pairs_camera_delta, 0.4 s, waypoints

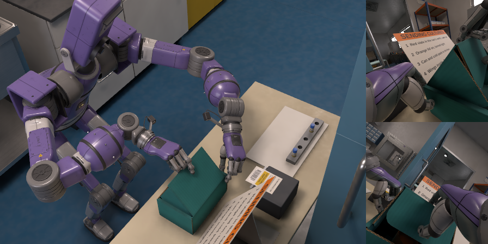R 6 148 1394, 53 79 30, 60 -10 -80, 29, tips 15 16 124, 15 77 125, 6 43 70, -10 41 63. L 134 172 1468, -22 91 35, -31 -41 86, 15, tips 15 -26 124, 15 -68 125, 6 -43 74, -10 -40 66. Base. Camera 1275, -6 -68 -73

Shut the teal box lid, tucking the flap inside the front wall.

R: position x=-6 y=+8 z=+16 rotation rx=-5.7 ry=+5.7 rz=-4.9 grip=-4 thumb thumb_x=+0 thumb_y=+2 thumb_z=+0 index index_x=+0 index_y=-2 index_z=+0 middle middle_x=+0 middle_y=+0 middle_z=-1 ring ring_x=+0 ring_y=+0 ring_z=-1 | L: position x=+0 y=+0 z=+0 grip=-1 thumb thumb_x=+0 thumb_y=+0 thumb_z=+0 index index_x=-1 index_y=+2 index_z=+0 middle middle_x=+0 middle_y=+0 middle_z=-1 ring ring_x=+0 ring_y=+0 ring_z=+0 | base forward=+0 left=+0 turn_left=+0.0
